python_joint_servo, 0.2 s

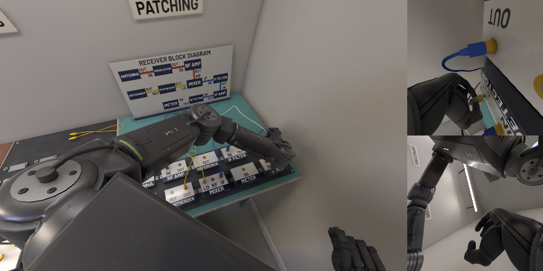R joints -51 11 17 135 158 -60 -154, 277 -188 1086, 91 42 8, -24 35 91, 12, tips 14 22 90, 14 57 91, 5 36 63, -8 34 55, -18 33 50. L joints 70 -1 -107 67 12 -79 43, 609 -13 900, 45 69 -57, -84 54 0, 1, tips 13 -29 90, 16 -48 92, 5 -38 53, -8 -36 47, -18 -35 43. Torso joints 785. Base. Head 29 53. Camera 117 34 1447, 53 29 -80, 48 -88 0
right.servo_j([-0.883, 0.191, 0.291, 2.360, 2.750, -1.039, -2.687])
right.gripper.move(0.012)
right.move_thumb(0.014, 0.022, 0.090)
right.move_index(0.014, 0.057, 0.091)
right.move_middle(0.005, 0.036, 0.063)
right.move_ring(-0.008, 0.034, 0.055)
right.move_little(-0.018, 0.033, 0.050)
left.servo_j([1.216, -0.024, -1.874, 1.176, 0.202, -1.378, 0.749])
left.gripper.move(0.001)
left.move_thumb(0.013, -0.029, 0.090)
left.move_index(0.016, -0.048, 0.092)
left.move_middle(0.005, -0.038, 0.053)
left.move_ring(-0.008, -0.036, 0.047)
left.move_little(-0.018, -0.035, 0.043)
torso.move(0.785)
base.move(0.000, 0.000, 0.000)
head.move(0.498, 0.926)

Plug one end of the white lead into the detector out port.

right.servo_j([-0.883, 0.191, 0.292, 2.362, 2.751, -1.038, -2.686])
right.move_thumb(0.014, 0.021, 0.091)
right.move_little(-0.018, 0.033, 0.049)
left.servo_j([1.199, -0.027, -1.857, 1.175, 0.184, -1.386, 0.737])
left.gripper.move(0.000)
left.move_thumb(0.016, -0.043, 0.083)
left.move_index(0.018, -0.033, 0.083)
left.move_ring(-0.009, -0.035, 0.047)
